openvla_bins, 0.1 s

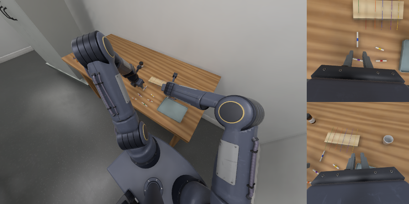R 122 -101 770, 12 -15 98, 97 23 -8, 16. L -105 -127 831, 22 29 93, 83 45 -33, 29. Camera 699, 0 -56 -83

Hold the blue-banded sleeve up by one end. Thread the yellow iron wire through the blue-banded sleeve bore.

121 125 145 124 138 139 36 128 129 135 125 123 127 59
